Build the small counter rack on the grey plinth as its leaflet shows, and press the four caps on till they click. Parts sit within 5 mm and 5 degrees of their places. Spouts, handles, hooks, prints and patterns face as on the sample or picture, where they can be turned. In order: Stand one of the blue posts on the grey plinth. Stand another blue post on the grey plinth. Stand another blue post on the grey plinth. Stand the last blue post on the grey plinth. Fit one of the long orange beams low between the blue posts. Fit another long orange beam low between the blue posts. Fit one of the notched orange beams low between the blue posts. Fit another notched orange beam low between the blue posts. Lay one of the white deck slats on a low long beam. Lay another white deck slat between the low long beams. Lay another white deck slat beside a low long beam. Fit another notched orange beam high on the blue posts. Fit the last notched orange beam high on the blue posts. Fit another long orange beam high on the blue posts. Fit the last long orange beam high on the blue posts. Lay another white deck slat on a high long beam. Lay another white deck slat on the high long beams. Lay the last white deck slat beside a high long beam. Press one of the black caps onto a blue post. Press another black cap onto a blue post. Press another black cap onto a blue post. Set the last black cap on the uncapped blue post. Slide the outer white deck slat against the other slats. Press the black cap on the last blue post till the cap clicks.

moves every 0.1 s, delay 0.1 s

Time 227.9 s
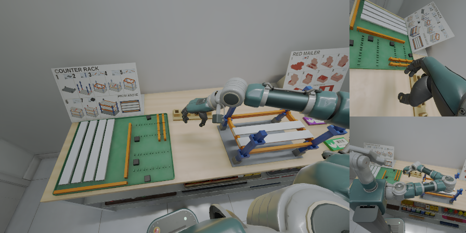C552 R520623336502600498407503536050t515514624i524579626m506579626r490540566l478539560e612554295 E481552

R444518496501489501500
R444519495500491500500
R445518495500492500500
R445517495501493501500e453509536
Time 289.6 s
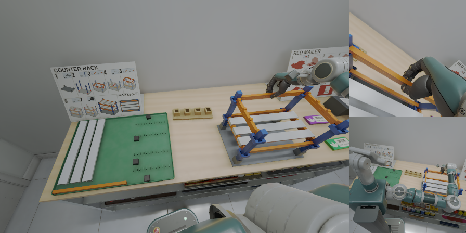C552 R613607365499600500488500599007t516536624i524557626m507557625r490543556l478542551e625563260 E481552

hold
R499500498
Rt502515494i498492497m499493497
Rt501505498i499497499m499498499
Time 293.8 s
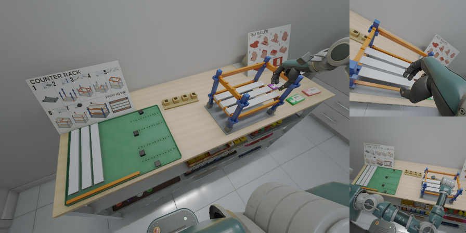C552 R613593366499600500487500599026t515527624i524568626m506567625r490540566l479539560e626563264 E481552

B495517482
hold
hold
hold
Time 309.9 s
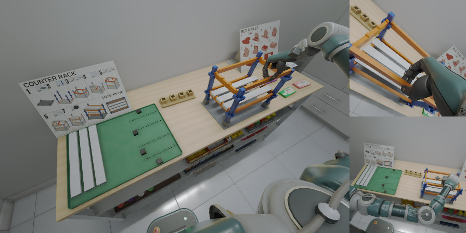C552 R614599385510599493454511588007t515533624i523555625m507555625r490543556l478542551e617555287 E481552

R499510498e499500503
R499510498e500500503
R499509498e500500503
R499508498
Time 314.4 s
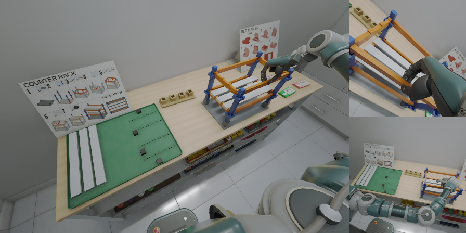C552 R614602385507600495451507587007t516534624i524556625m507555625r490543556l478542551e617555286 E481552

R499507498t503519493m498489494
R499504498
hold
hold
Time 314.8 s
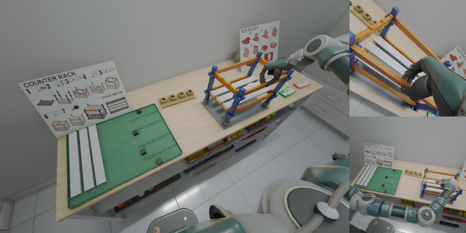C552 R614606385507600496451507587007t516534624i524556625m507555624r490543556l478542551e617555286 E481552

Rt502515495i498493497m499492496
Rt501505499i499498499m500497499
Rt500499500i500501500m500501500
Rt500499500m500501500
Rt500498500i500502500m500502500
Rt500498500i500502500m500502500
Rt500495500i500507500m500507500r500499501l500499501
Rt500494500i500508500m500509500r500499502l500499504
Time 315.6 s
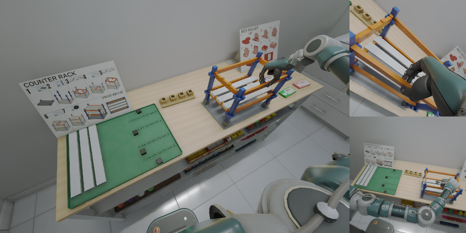C552 R614606385507600496451507587014t516530624i523559625m507559625r490543556l478541551e617555286 E481552

Rt500497500r500498506l500499503
Rr500499504l501498503
Rr500497504l501498503
R499495498r500498503l501499503
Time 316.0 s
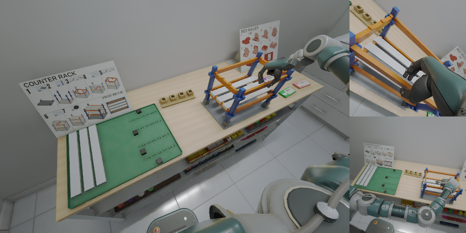C552 R614606385507600496451507587025t516526624i523567625m507567625r490541561l478540555e617555286 E481552

R499489498r500499503
R499481499t499500500l501500502
R499476498l500500502
R499479498r500501501
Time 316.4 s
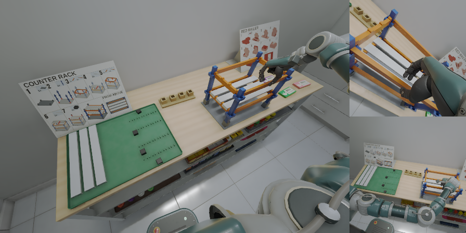C552 R614601385507600496451507587025t515526624i523567625m507567625r490539564l479538558e617554287 E481552

R499485498r500501501
R499493498r500501501
R499496499
Rr500500501
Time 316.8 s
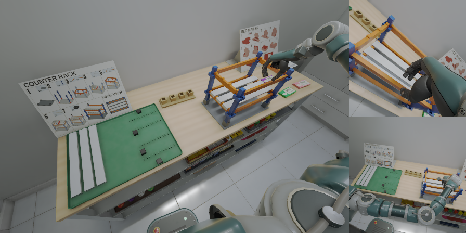C552 R614596385507600496451507587025t515526624i523567625m507567625r490540565l478539559e617554287 E481552

hold
B500500501
B502498509
B506496523
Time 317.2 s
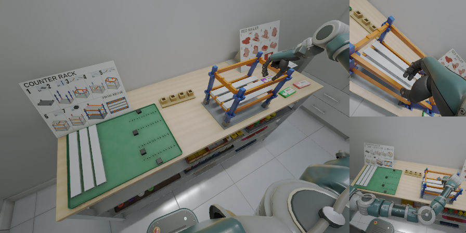C552 R614596385507600496451507587025t515526624i523567625m507567625r490540566l478539560e617554287 E481552

B512493541
B516491556
B519489567
B521488573
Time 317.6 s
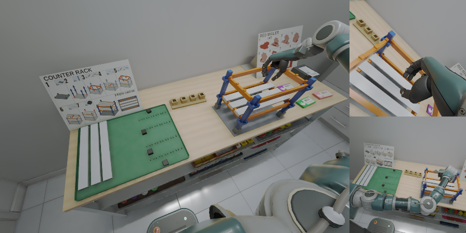C552 R614596385506600496451507587025t515526624i523567625m507567625r490540566l478539560e617554287 E481552

B521488574
B520488571
B517490563
B514491552
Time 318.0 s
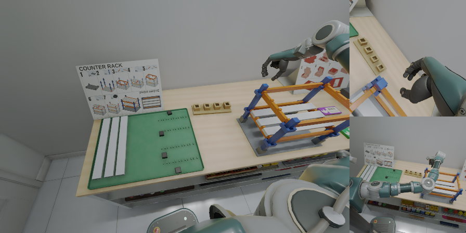C552 R614596385507600495451507587026t515526624i523567625m507567625r490540566l478539560e617554286 E481552

B510494536
B506497519
hold
hold
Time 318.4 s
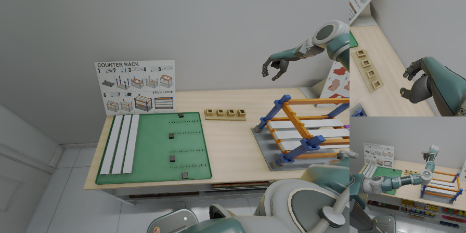C552 R614596384507600495451507587026t515526624i523567625m507567625r490540566l478539560e617554285 E481552

hold
hold
hold
hold
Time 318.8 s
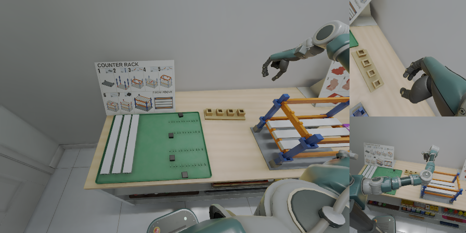C552 R614596385507600496451507587026t515526624i523567625m507567625r490540566l478539560e617554287 E481552

hold
hold
hold
hold
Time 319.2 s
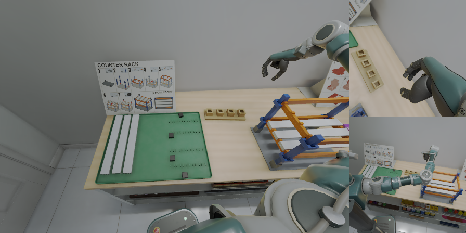C552 R614596385507600496451507587026t515526624i523567625m507567625r490540566l478539560e617554287 E481552

E498499
E487498
E475497
E470497
hold
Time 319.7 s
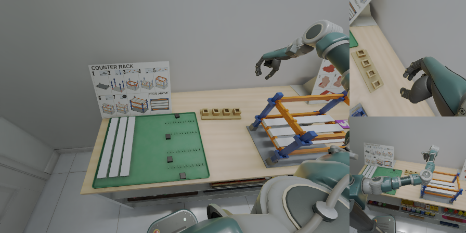C551 R606596391507600496446507584026t515526624i523567625m507567625r490540566l478539560e614554293 E478551

hold
hold
hold
hold
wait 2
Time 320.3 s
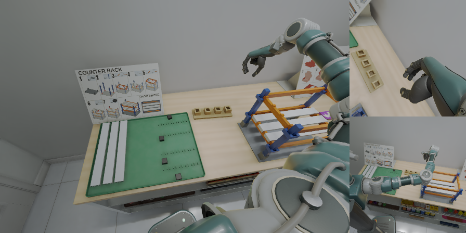C551 R596596396507600496441507580026t515526624i523567625m507567625r490540566l478539560e610554299 E474551

R493501497500499500500t500495500i500505500m500505500
R485504496500497500500t500490500i500511500m500511500
R471509494500495500500t500489500i500511500m500511500
R460513492501493500500
R451517490501491501500i500503500
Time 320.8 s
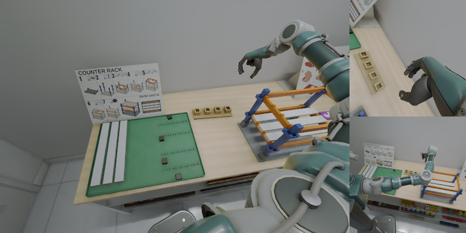C551 R588599395507600497437507577046t515516624i523578625m507578625r490540566l478539560e610555299 E474551

R447518489500490501500
R444519489500489501500
R444519489500489501500
R445519488500489501500
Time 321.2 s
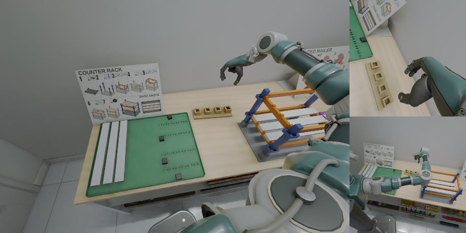C551 R570605392507600498428506569050t515515624i523579625m507579625r490540566l478539560e609556300 E474551

R445518486500490501500
R445518484501490501500
R446518483501490501500e488508514
R446519482500489501500e487508514
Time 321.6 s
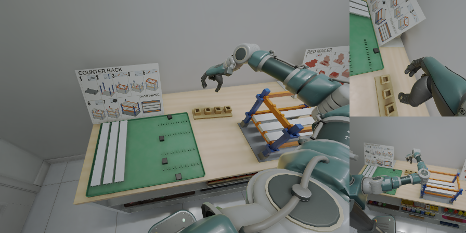C551 R548613387506600499419506558050t515515624i523579625m507579625r490540566l478539560e606560305 E474551

R446519482500489501500
R446519481500490501500
R447519480500490501500
R448518479500490501500
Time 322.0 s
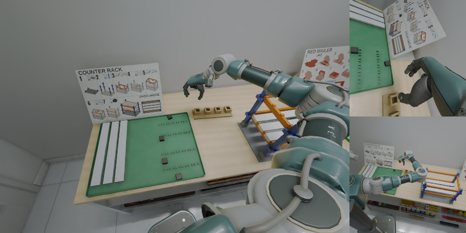C551 R524623379505600500410505543050t515515624i523579625m507579625r490540566l478539560e598565312 E474551

R448519478500489500500
R448519476500489500500
R449519475500489501500
R450519474500490501500e474514514
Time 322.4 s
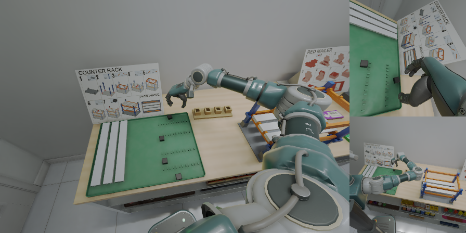C551 R505630371505600500405505531050t515515624i523579625m507579625r490540566l478539560e590570317 E474551

R450519474500490501500e472513514
R450519473500490501500
R450519473500490501500
R451519472500490501500
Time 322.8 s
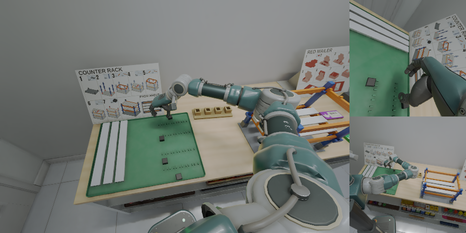C551 R483639360503600500401503515050t515515624i523579625m507579625r490540566l478539560e575578324 E474551

R452519470500490501500
R453519468500489501500
R454519467500489501500e462514506
R454519467500490500500
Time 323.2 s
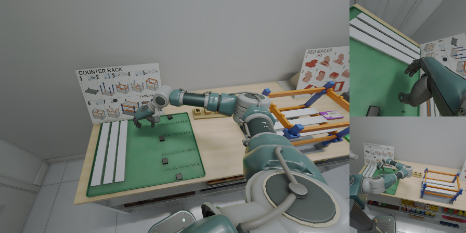C551 R464647348502600500400502500050t515515624i523579625m507579625r490540566l478539560e561585327 E474551

R454518468500490500500
R457517470500491501500
R463516473499492501500
R474513481500494501500
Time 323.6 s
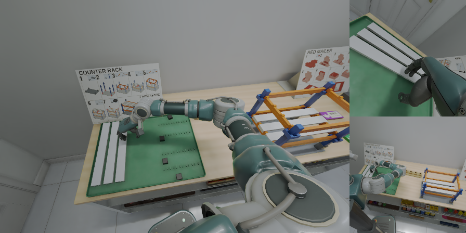C551 R446655336502600500401502486050t515515624i523579625m507579625r490540566l478539560e545591326 E474551

R485509489
R494505495500499500500
hold
hold
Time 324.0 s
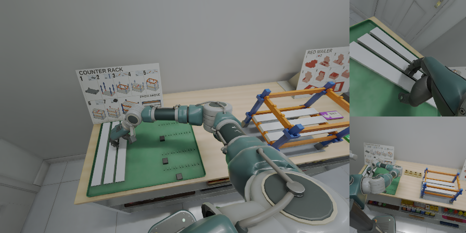C551 R441658332502600500402502482050t515515624i523579625m507579625r490540566l478539560e541593325 E474551

hold
hold
hold
R501500499
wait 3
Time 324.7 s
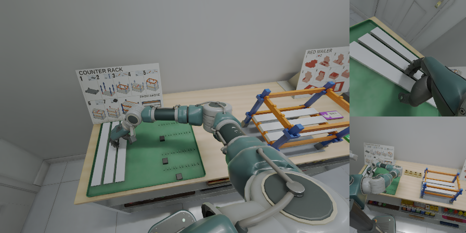C551 R441659332502600499402502482050t515515624i523579625m507579625r490540566l478539560e541593325 E474551

R495503498501500500500
R491507497
R492509497
R497508498
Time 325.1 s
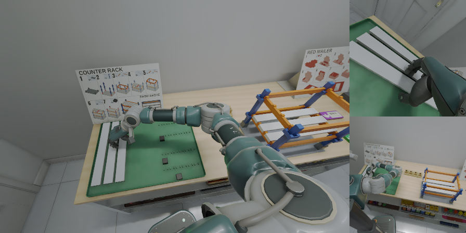C551 R439661332502600500402502482050t515515624i523579625m507579625r490540566l478539560e539595325 E474551

R500505499
R501503499
R502501499
R505501499
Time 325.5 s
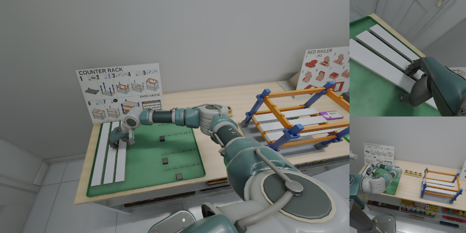C551 R439663332502600500402502482050t515515624i523579625m507579625r490540566l478539560e539595324 E474551

R507502500
R507504500
R505505500
R503505499m499501501
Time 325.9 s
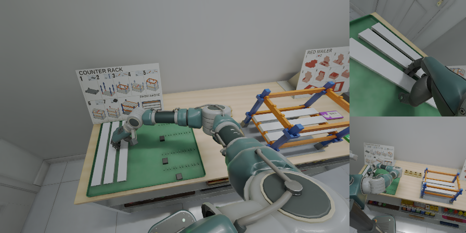C551 R441663332501600500402501482050t515515624i523580625m507579625r490540566l478539560e541596324 E474551

R500505499
R497502498
R496499498
Rm500499500
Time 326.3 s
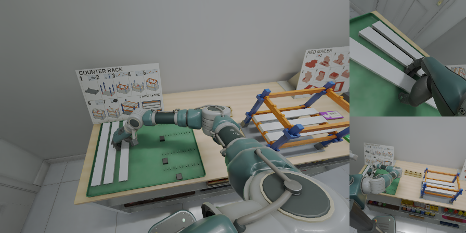C551 R441665332502600500402502482051t515514624i523579625m506580626r490540566l478539560e541596324 E474551

hold
Rt500503500i500497500m500497499
Rt500505500i500495500m500494499
Ri500495500
Rt500504500i500495500m500496500
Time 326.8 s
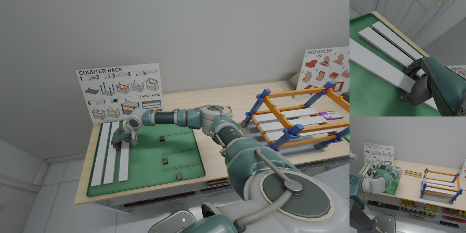C551 R441665332502600500402502482045t515517624i523577625m506577625r490540566l478539560e540596324 E474551

Rt500504500i500495500m500496500
Ri500495500m500496500
Rt500499500i501500500m500496500
Rt501505500i500498500m500499500r500500499
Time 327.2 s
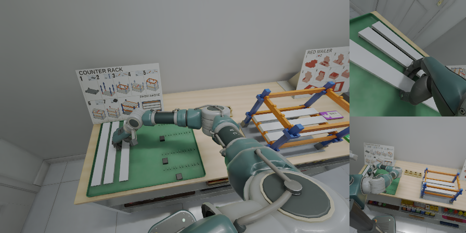C551 R441665332502600500402502482037t515519624i524571626m506572625r490540566l478539560e540596324 E474551

Rt501511498i499496499m500498499r500500497l501501498
Rt501516497i499493498m500496498
Rt501514497m500494498r500500497l501501497
R500498498t501514497i499491498m500493498r500500497
R500495498r500500497l500500498
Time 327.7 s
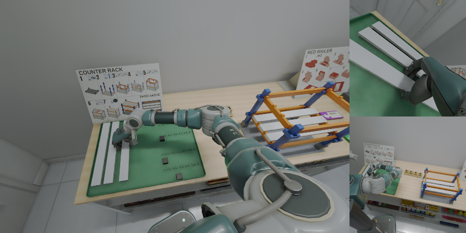C551 R441665332502600500402502482035t515522624i524571625m506572625r490540563l479540557e540596324 E474551

R500490499r500500497l500500498e501493504
R499485499
R499480499r500501497l500501498
R500479498
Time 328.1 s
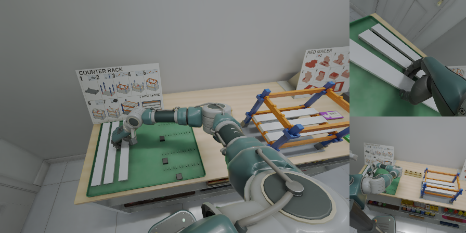C551 R441661332502600500402502482035t515521624i524571625m506571625r490540560l479540554e541594325 E474551

R500485499l500501498
R500494499500499500500r499501498l500501498
hold
hold
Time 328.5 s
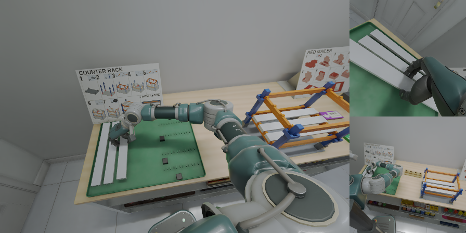C551 R441656332502600500402502482035t515521624i523571625m506571625r490541557l478541552e542592326 E474551

Rr500502499
hold
R500496498
R500490498
R506480500500502500500
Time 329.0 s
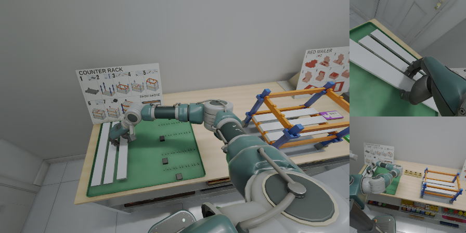C551 R441655332502600500402502481035t515521624i523571625m506571625r490543556l478542551e542591327 E474551

R516470502500505500500
R530466506500509500500
R541468508500512500500
R549473509500515500500e550480498
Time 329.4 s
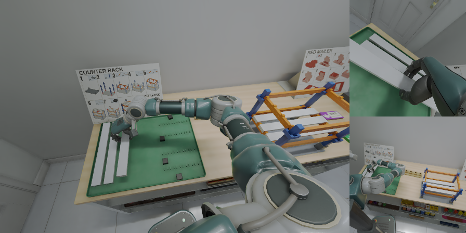C551 R447645333501600500401501488035t515521624i523571625m506571625r490543556l478542551e550587328 E474551

R551475510500516500500
R550475510500515499500
R550475510500515499500
R550475510500515499500
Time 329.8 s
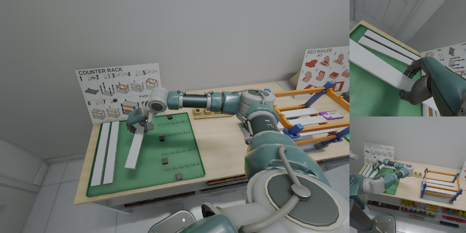C551 R467634338501600500400501509035t515521624i523571625m506571625r490543556l478542551e570579326 E474551

R551475510500515500500
R551474509500515500500
R551474508500516499500
R550474507500516499500
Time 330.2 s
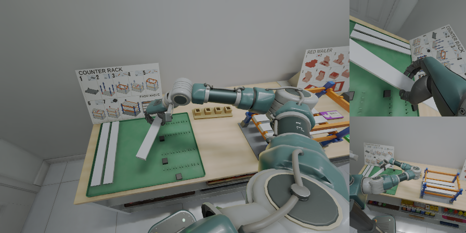C551 R490622343501600500406501533035t515521624i523571625m506571625r490543556l478542551e594569315 E474551

R550475506500515499500
R551475505500515500500
R551474504500515500500
R551474504500515500500t500514497i500492499
